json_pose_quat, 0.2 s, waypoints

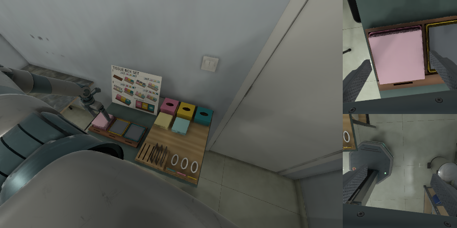R 352 -328 551, 0 0 -100, 0 -100 0, 128. L 308 734 76, 0 0 -100, 19 -98 0, 117. Base. Camera 116 40 837, 50 30 -81, 52 -86 0
{"right": {"position": [0.352, -0.328, 0.551], "rotation": [0.001, 1.000, 0.000, -0.001], "gripper": 0.128}, "left": {"position": [0.308, 0.734, 0.076], "rotation": [0.002, -0.995, -0.097, 0.001], "gripper": 0.117}, "base": [0.000, 0.000, 0.000]}

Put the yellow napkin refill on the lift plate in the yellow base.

{"right": {"position": [0.351, -0.328, 0.551]}, "left": {"position": [0.328, 0.700, 0.106], "rotation": [0.002, -0.995, -0.098, 0.001], "gripper": 0.119}}
